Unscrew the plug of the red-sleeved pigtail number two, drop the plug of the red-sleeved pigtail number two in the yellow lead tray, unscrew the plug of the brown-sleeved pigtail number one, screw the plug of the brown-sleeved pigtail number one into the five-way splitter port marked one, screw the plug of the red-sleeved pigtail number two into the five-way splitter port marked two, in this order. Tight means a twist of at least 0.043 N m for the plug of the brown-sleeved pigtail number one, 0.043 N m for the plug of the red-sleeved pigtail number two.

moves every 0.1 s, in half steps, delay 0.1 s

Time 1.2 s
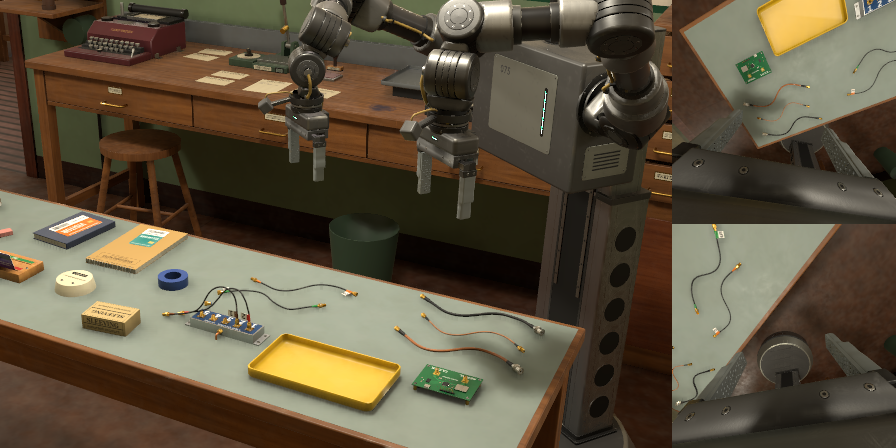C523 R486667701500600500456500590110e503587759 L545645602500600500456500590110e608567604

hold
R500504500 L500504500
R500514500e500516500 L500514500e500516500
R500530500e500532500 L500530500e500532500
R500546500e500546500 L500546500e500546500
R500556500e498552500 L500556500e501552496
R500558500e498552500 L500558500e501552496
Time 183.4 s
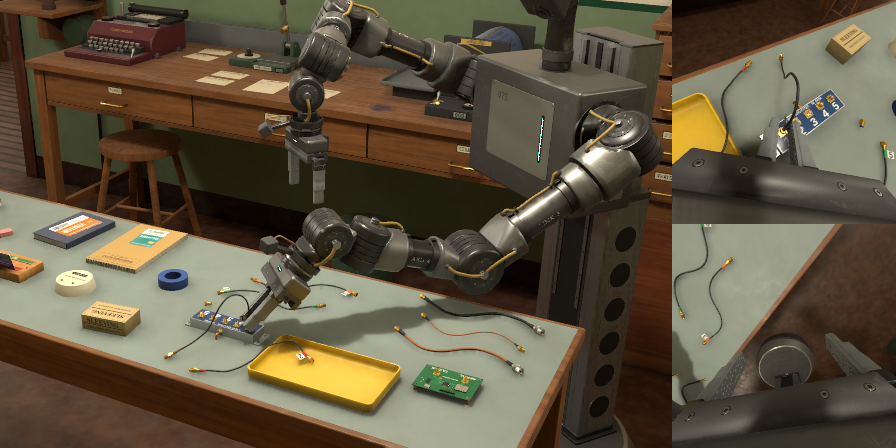C523 R486679701500600500456500590110e503601759 L462707609439573470455499589015e566690645

R500500500 L503500495500406500500
L505498495498424500500
L507496495498448500485
hold
L502498500500502500500
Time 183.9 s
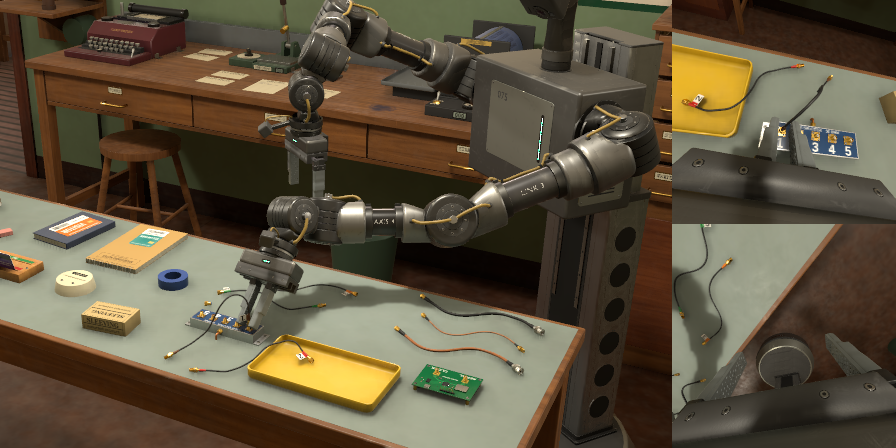C523 R486679701500600500456500590110e503601759 L463707608467573440412499548015e555671653

L500500502500526500500
L497502504502550500500
R502498500 L497502505500576500500
L497500505498592500500
L497500505496598499500
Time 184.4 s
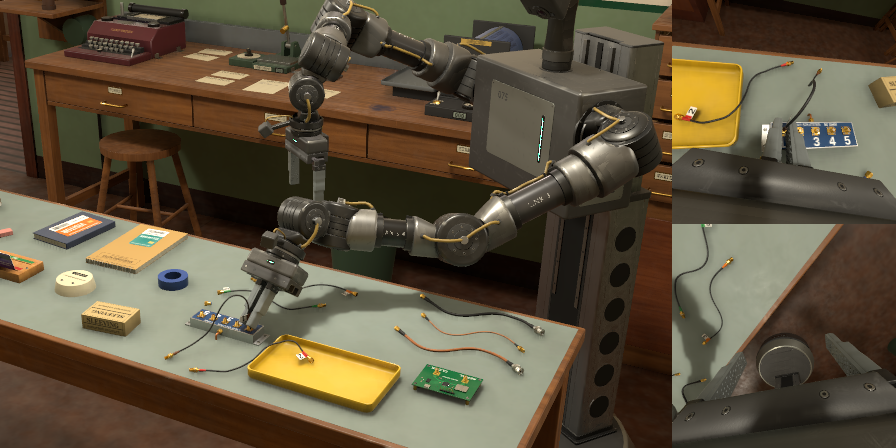C523 R487679700500600500456500590110e503601759 L463707608452573452428498569007e562683647

L499500504496592499500
L501500504496578501500
L502500502496556501510
L502500502496530499508
L502500500498504500500
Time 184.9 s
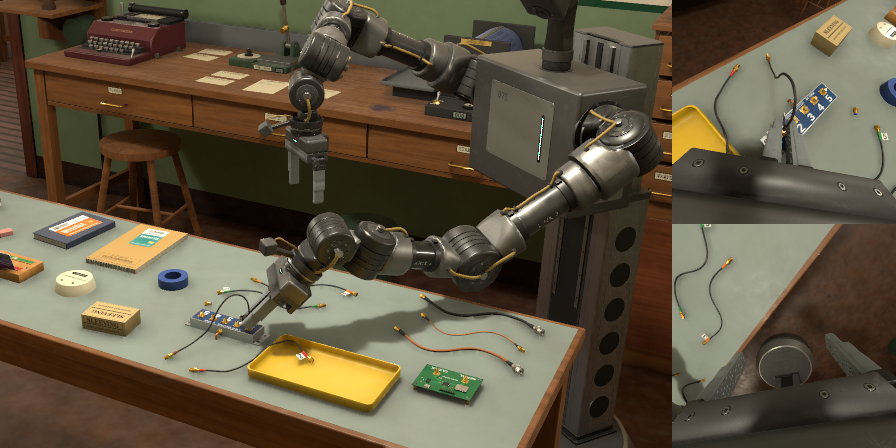C523 R486679701500600500456500590110e503601759 L462707610431573493489498599011e565690648

L500498498498478500500
L501498496500456500500
L501500496500432500500
L500502498500412498500
L500502498500400498500
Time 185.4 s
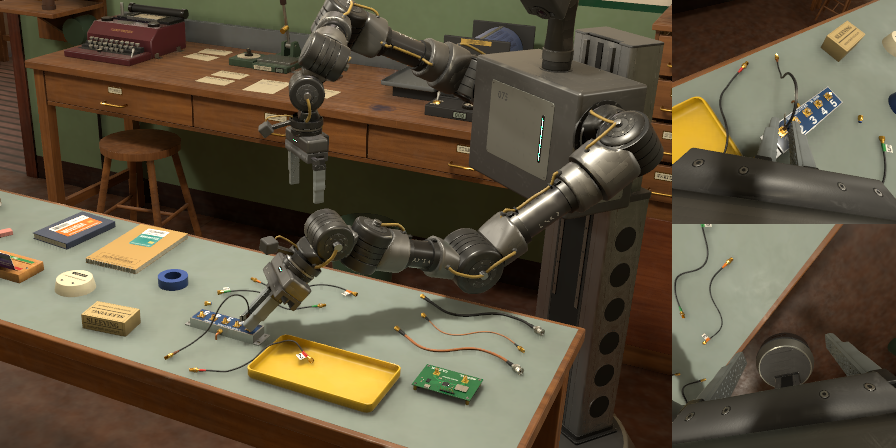C523 R486679700500600500456500590110e503601759 L462707609435573478468499595015e567692647

R500500502 L503500496500400500500
L505496495498418500500e442400535
L507496495498440500485
L507496495500466500500
L502498500500492500500
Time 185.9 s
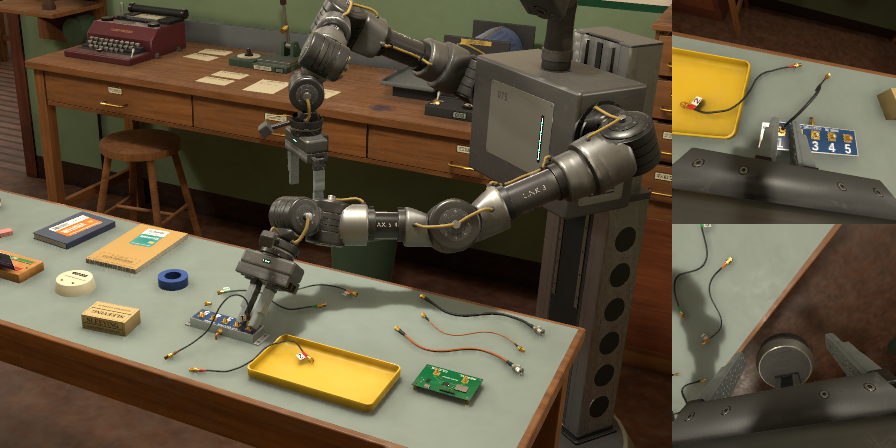C523 R486679701500600500456500590110e503601759 L463707608468573440412499547014e555671653

L500500502500520500500
L497500504500544500500
L497500505502570500500
L496500507500592500500
R500500500 L497498505496600499500
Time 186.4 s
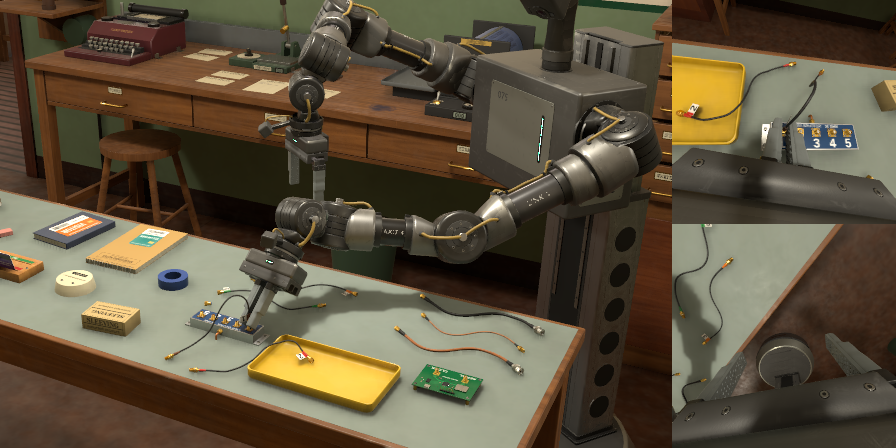C523 R486679700500600500456500590110e503601759 L463707608454574450425498566007e561682646

L499498504494598501500
L499498506496582501500
R500500502 L502498502496560501500
L502498502496534499500
hold
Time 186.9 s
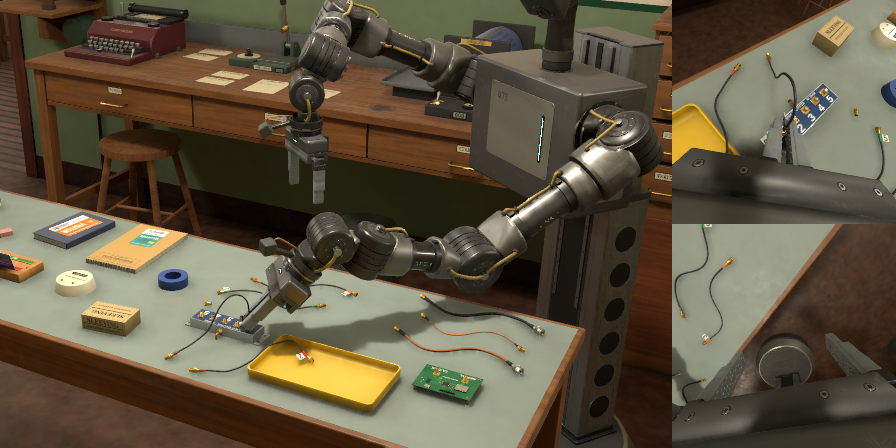C523 R486679700500600500456500590110e503601759 L462707609432573494491499600007e565689646

hold
hold
L502498500500500502510
L502498500500496500508
L502498500500482500500
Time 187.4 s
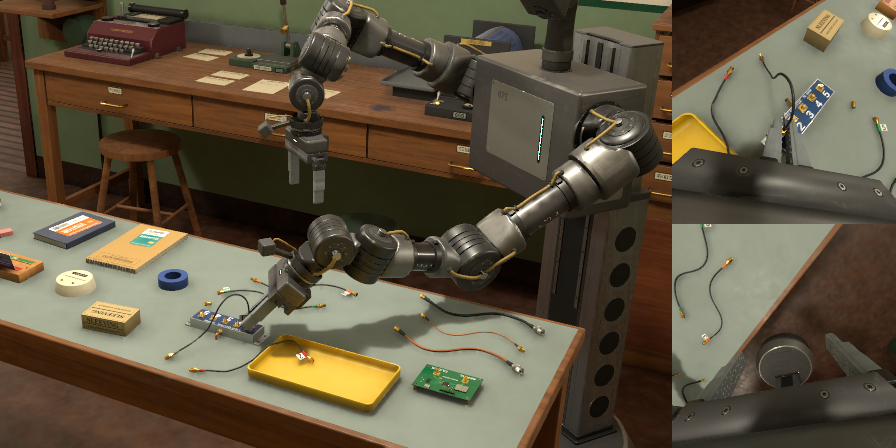C523 R486679701500600500456500590110e503601759 L462707609432573496493500600007e565689646

L500498498500462500500
L501502496500436500500
L501502496500414500500
L502502498502402500500
L503500496500398500500
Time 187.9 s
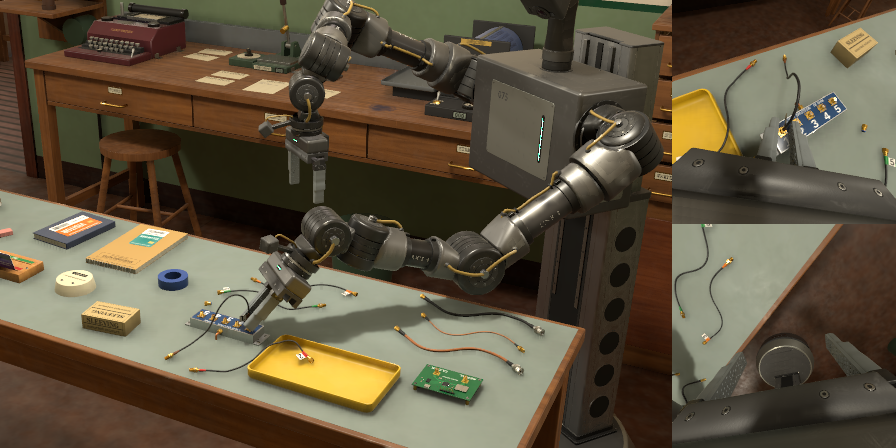C523 R486679700500600500456500590110e503601759 L462707609441573465449499586015e565688645

L505498495500412500500
L505496495498434500485
L505496497500462500500
L504496499500488498500
L500498502500514498500
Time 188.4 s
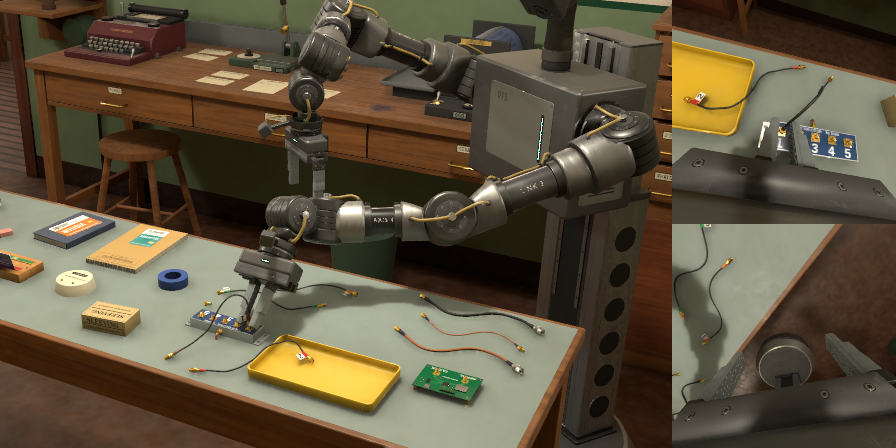C523 R486679701500600500456500590110e503601759 L463707608469573439411499545008e554670653

L499500504500538500500
L497500505500566500500
L496500507500590500500
L497498505498602500500
L499498504496600501500
